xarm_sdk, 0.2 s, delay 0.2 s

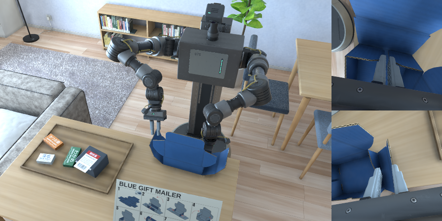R 572 -185 146, 47 16 -87, -5 -98 -20, 22. L 593 95 70, 1 0 -100, 100 -5 1, 6. Base. Camera 1499 107 1227, -70 -18 -69, -26 96 1
right.set_servo_cartesian([572.4, -185.5, 146.0, -167.0, -27.0, -8.8])
right.set_gripper_position(168)
left.set_servo_cartesian([592.9, 95.1, 69.6, 179.6, 0.1, 87.3])
left.set_gripper_position(45)
base.move(0.0, 0.0, 0.0)

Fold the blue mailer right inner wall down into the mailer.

right.set_servo_cartesian([572.1, -249.9, 128.6, -154.5, -22.1, -12.9])
right.set_gripper_position(300)
left.set_servo_cartesian([594.4, 95.3, 56.5, 180.1, -0.1, 87.3])
left.set_gripper_position(77)
